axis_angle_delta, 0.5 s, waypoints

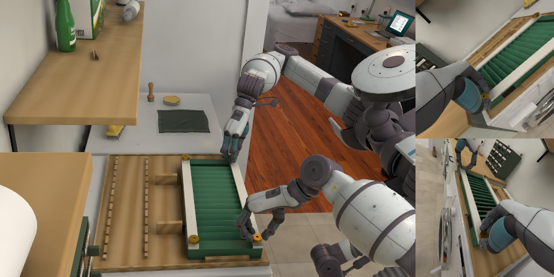R 571 -168 80, 1 2 -100, 63 78 3, 19, tips 19 37 153, 33 78 154, 8 76 154. L 579 244 82, 3 2 -100, -98 21 -3, 17, tips 24 -40 152, 33 -75 153, 9 -80 154. Base. Camera 873 1059 825, -14 -87 -48, -99 12 7

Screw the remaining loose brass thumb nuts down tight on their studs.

right position: -0.1 0.2 0.1; rotation: 0.00 -0.01 -1.00 42.8; gripper: 0.4; thumb: 0.3 0.6 -0.1; index: 0.0 -0.1 -0.1; middle: 0.0 -0.2 -0.1
left position: 0.0 0.2 0.0; rotation: -0.02 0.01 -1.00 38.6; gripper: 0.2; thumb: -0.2 -1.1 -0.3; index: -0.1 0.3 -0.1; middle: -0.1 0.7 -0.2
base: 0.0 0.0 0.0
